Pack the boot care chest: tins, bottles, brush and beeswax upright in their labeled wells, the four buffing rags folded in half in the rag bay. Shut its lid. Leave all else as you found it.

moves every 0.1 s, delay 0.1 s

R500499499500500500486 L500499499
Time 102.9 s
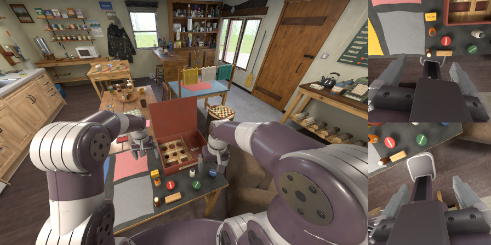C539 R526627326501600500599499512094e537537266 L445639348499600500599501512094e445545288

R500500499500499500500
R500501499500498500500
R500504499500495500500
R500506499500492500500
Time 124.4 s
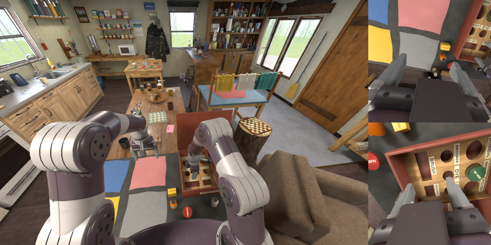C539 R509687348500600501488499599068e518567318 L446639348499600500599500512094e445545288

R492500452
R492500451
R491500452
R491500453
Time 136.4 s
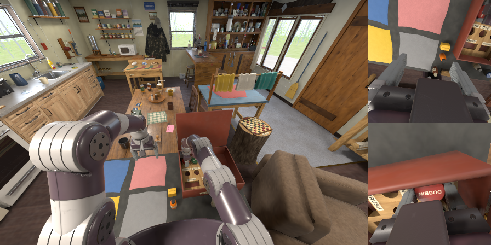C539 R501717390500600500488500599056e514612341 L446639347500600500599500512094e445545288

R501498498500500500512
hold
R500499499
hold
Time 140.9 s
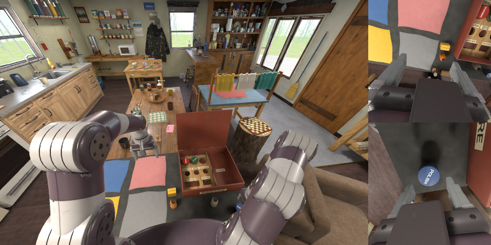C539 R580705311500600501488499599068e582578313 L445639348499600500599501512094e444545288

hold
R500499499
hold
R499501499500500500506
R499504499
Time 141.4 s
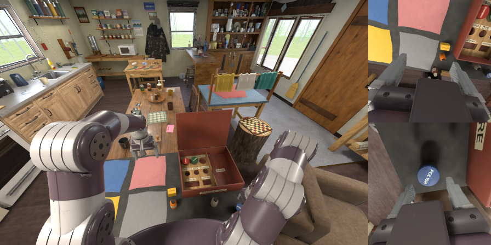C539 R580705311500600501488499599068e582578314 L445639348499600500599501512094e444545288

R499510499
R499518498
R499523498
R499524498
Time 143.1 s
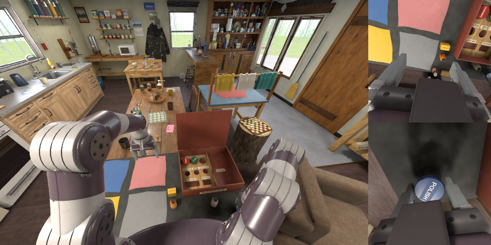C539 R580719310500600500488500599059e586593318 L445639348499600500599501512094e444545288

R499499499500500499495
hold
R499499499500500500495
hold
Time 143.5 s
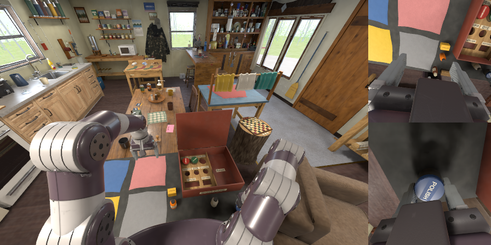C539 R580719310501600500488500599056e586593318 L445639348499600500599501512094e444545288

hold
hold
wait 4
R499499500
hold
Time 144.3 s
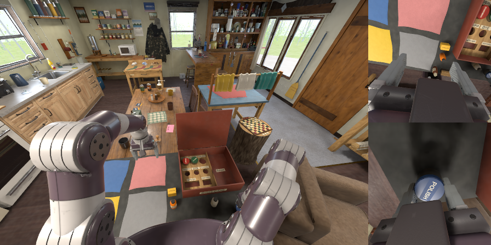C539 R580719310500600500488500599056e586593318 L445639348499600500599501512094e444545288

hold
hold
R499495499
R499490499
R499483499
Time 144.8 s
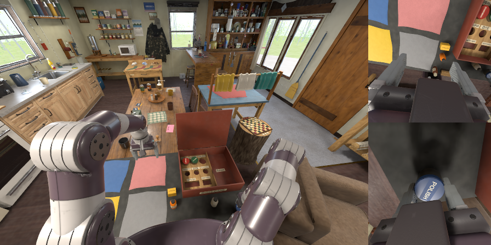C539 R580717310500600500488500599056e585591317 L445639348499600500599501512094e444545288

R499476499
R499467499
R499460499
R499457499
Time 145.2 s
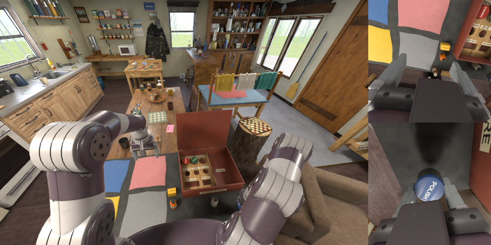C539 R580704310501600500488500599056e581577313 L445639348499600500599501512094e444545288

R498456501
R495458507
R491463514500500501500
R486474524
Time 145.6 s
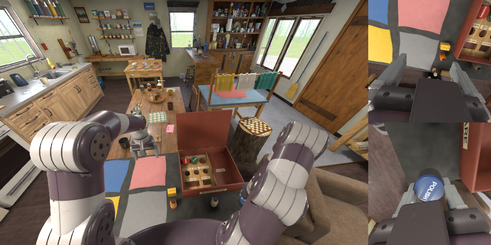C539 R578687313500600500488500599056e571561307 L445639348499600500599501512094e444545289

R482484533
R480492537
R479497537
R478499537
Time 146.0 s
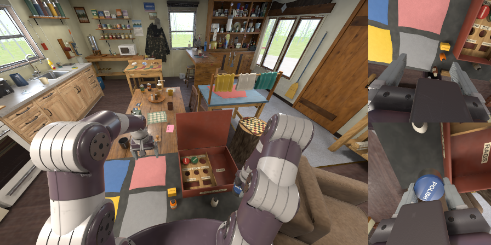C539 R570683328500600499488501599056e561559312 L445639348499600500599501512094e445545288

R478499537
R478499538
R478500539
R478500538
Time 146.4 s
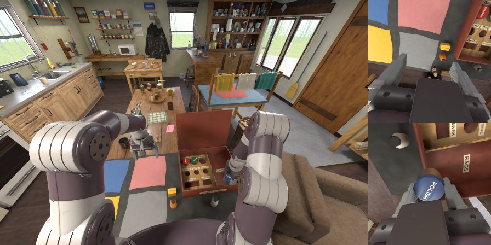C539 R562683344500600499488501599056e553561319 L445639348499600500599501512094e445545288

R478499538
R478499538
R478499537
R478499537
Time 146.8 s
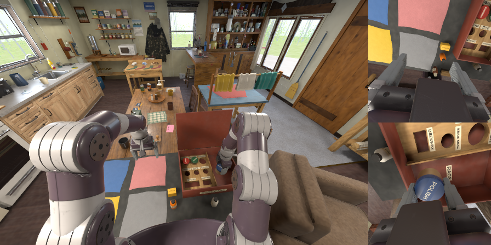C539 R553683360501600499488501599056e546566325 L445639348499600500599501512094e445545288

R478499538
R478500538
R478500538
R479501537
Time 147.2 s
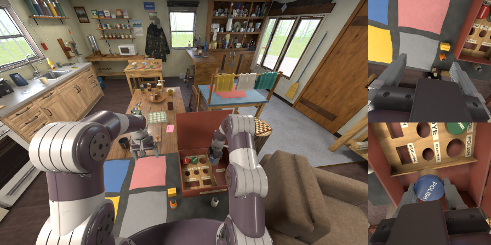C539 R544683376501600499488501599056e541573331 L445639348499600500599501512094e445545288

R480504535
R482514531
R485523527
R490526520
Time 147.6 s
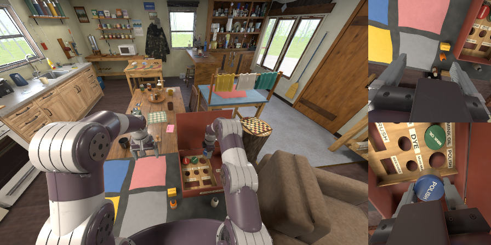C539 R537689389501600499488501599056e536585338 L446639347499600500599501512094e445545288

R493523513
R496516508
R498509504
R499504501
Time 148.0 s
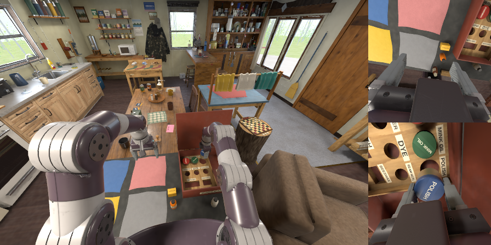C539 R535697394500600500488500599056e535594341 L445639347499600500599501512094e445545287

hold
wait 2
R500500499
R500502499
R500504499
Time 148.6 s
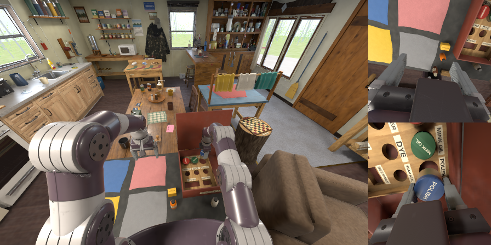C539 R535698394500600500488500599056e535595341 L445639347499600500599501512094e445545287

R500505499
R500505498
R500504498
R500504499
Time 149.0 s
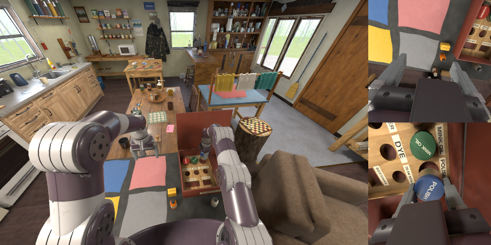C539 R535700394500600500488500599056e535597342 L445639347499600500599501512094e445545287

R500504499
R500504499
R500505499
R500505499
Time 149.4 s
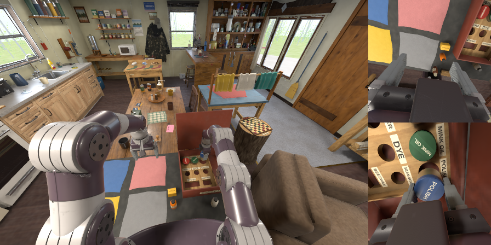C539 R535702394500600500488500599056e535599342 L445639347499600500599501512094e445545287

R500504498
R500504498
R500505498500499501500
R500505499
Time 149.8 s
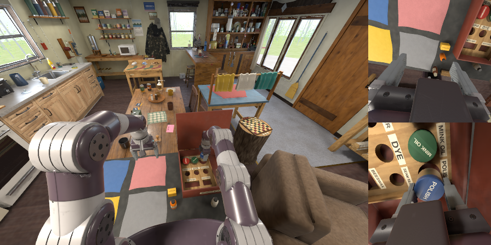C539 R536705394500600500488500599056e536601342 L445639347499600500599501512094e445545287

R500504499
R500504499
R500504499
R500504499
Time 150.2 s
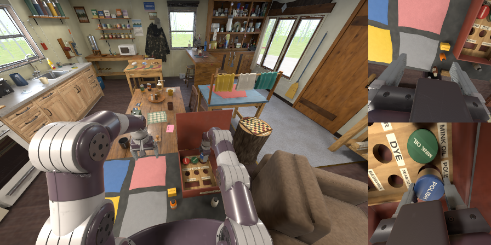C539 R536708394499600500487500599056e536603343 L445639347499600500599501512094e445545287

R500505499
R500505499
R500504499
R500504499
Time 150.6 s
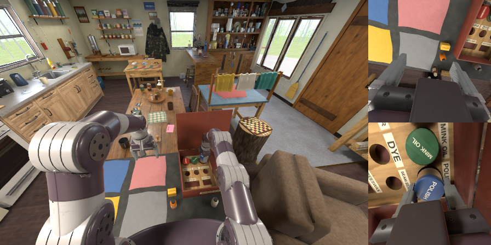C539 R536710394499600500487500599056e536605343 L445639347499600500599501512094e445545287

R500505498
R500505498
R500504499
R500504499
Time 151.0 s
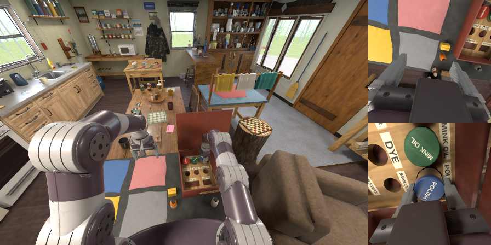C539 R536713394499600500487500599056e536607343 L445639347499600500599501512094e445545287

R499504499
R499504499
R500504499
R500505499
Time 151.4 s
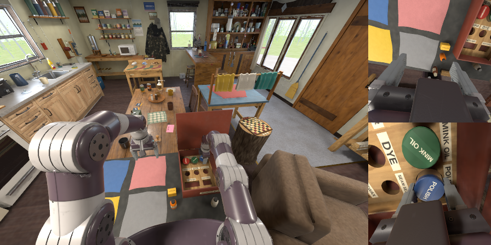C539 R536715394499600500487500599056e536609344 L445639347499600500599501512094e445545287

R500505499
R500504499
R500499499
hold
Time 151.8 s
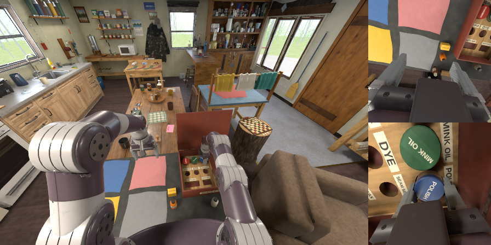C539 R536717394499600500487500599056e536611344 L446639348499600500599500512094e445545288

hold
hold
hold
hold
R500499499500500500512
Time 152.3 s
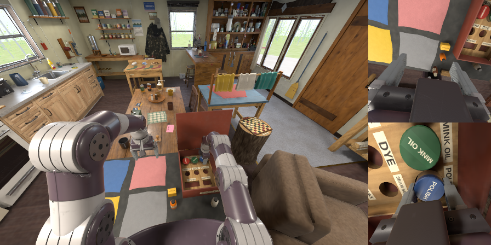C539 R536717394499600500487500599056e536611344 L446639347499600500599501512094e445545288

hold
hold
hold
R500495498
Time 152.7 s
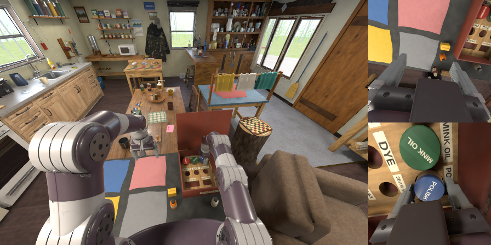C539 R536717394499600500487500599068e536611344 L445639347499600500599501512094e445545288

R500490498
R500482499
R499474499500501499500
R499465499
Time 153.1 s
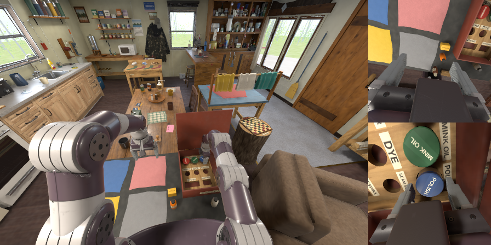C539 R536710394500600500488500599068e536604343 L445639347499600500599501512094e445545287

R500459497
R501457491500500500500
R502461482
R503471470
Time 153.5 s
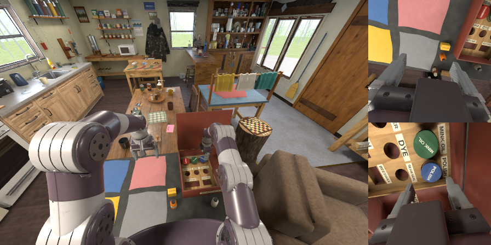C539 R536693390500600501488499599068e536588339 L446639347499600500599501512094e445545287

R505483460
R505492455
R505498454
R506500454
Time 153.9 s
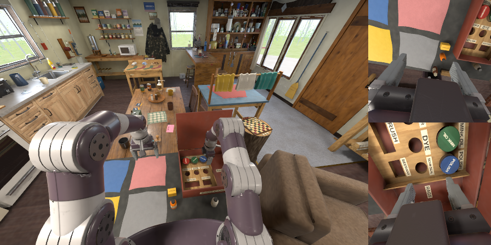C539 R538689373500600501488499599068e537575332 L445639348499600500599501512094e445545288

R506500454
R506499453
R505499453
R505500454
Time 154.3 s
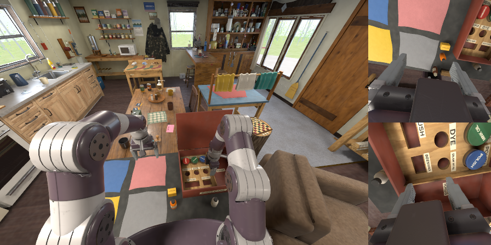C539 R540689354500600501488499599068e538568326 L445639348499600500599501512094e445545288

R505500454
R505500455
R505500455
R505502455e504497486 Le500500502
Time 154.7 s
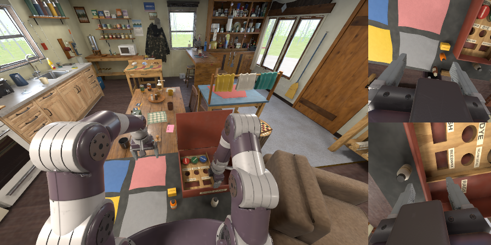C539 R541689336500600501488499599068e540564321 L445639348499600500599501512094e445545288

R505506458e504504477 Le500499501
R504512466e503513475 Le500499501
R502517477e501518479 Le500499501
R501515485e500516487 Le500500502
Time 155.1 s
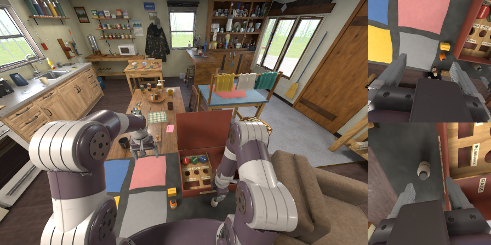C539 R543694322500600501488499599068e541568312 L445638348500600500599500512094e445545289

R500509491e500510494
R500504496e500504498
Re500502499 Le500501498
R500499498
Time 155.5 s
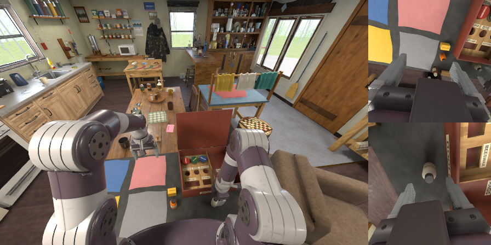C539 R543696320500600500488500599068e542570310 L445638348499600500599501512094e445544288

hold
R500500499500501500495e500500508 Le500500500
R500502499e501501510
R500504499e501504509
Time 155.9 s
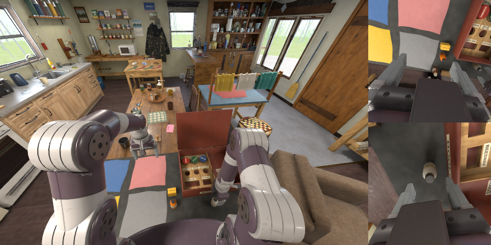C539 R543697320500600500489500599063e542570312 L445638348499600500599501512094e445544288

R500508499500500500495e501508510
R500513499e501513512
R500518499501500500496e501519514
R500522499
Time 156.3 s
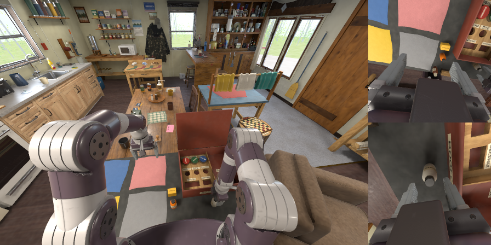C539 R543702320500600500489500599054e542576317 L445638348499600500599501512094e445544288

R501524499500500500500
R501524499
R500520499
R500515499
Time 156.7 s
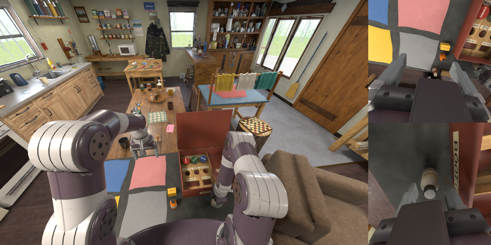C539 R543713320500600500489500599054e543586322 L445638348499600500599501512094e445544288

R500510498
R500506499
hold
hold
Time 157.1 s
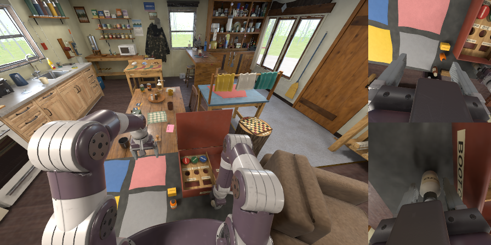C539 R543716320500600500489500599054e543589323 L445638348499600500599501512094e445544288

hold
R499499499500500500496
hold
R500499499500500500496
hold
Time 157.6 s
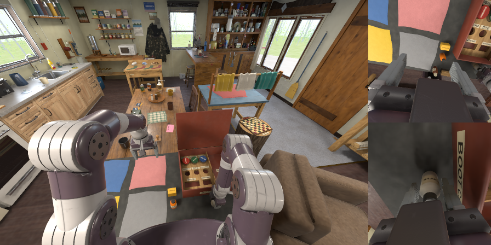C539 R543716320500600500489500599046e543589323 L445638348499600500599501512094e445544288

R500499499500500500496
hold
R500499499500500500496
hold
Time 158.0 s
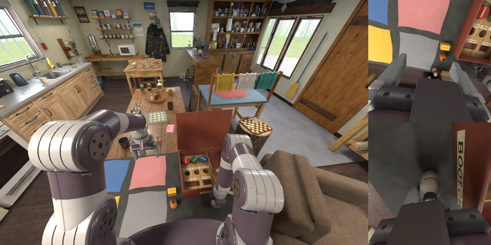C539 R543716320500600500489500599038e543589323 L445638348499600500599501512094e445544288

R500500499500500500496
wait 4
R500500499500500500506
hold
hold
R500496499
R500491499
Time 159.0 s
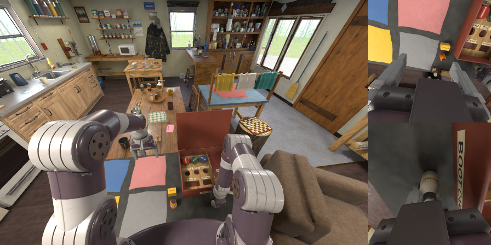C539 R543716320500600500489500599037e543589323 L445638348499600500599501512094e445544288

R500483500
R499475500
R499466499
R500459499501499499500
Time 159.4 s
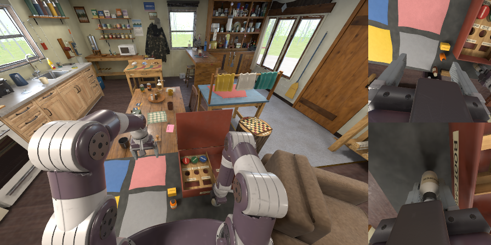C539 R543708320500600500489500599037e543578318 L445638348499600500599501512094e445544288

R500456500e497458481 Le500501501
R499457501e497460487 Le501501500
R496466504e496468497 Le499501500
R493476508e495477505 Le500501500
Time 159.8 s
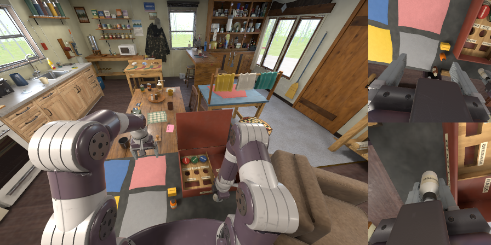C539 R543689321501600501488499599037e541562313 L445638348499600500599501512094e445545288

R492481509e494482509 Le500501500
R492482509e493484508 Le500501500
R489488510500500501500e493490505 Le500501500
R488494512e493497501
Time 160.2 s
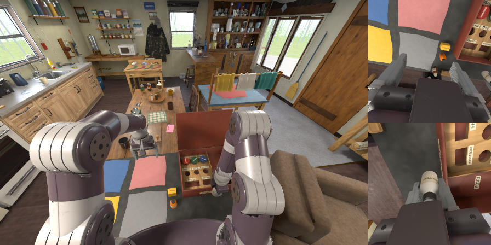C539 R540683324501600500488500599037e538556315 L445639348499600500599501512094e445546288

R488496514e491500498
R489495514e491500497
R485496516e495499497 Le500497502
R479498523e485504502
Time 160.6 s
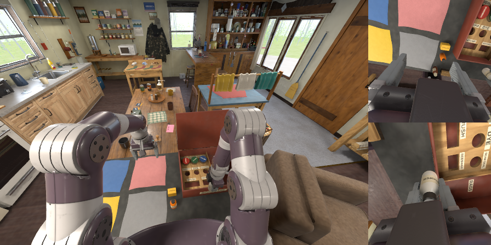C539 R535681330500600500488500599037e534555315 L445638348499600500599501512094e445545288

R473499530e481508507
R469499533500500500500e481510509
R469499533e482511509
R470499533e483512510
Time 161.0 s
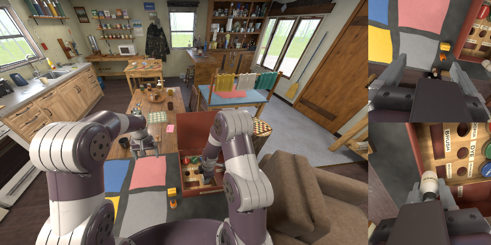C539 R524681343501600500488500599037e526559318 L445638348499600500599501512094e445545288

R471499532e484513510
R471501532e484516511
R472506531e485520514
R476517527e485526518
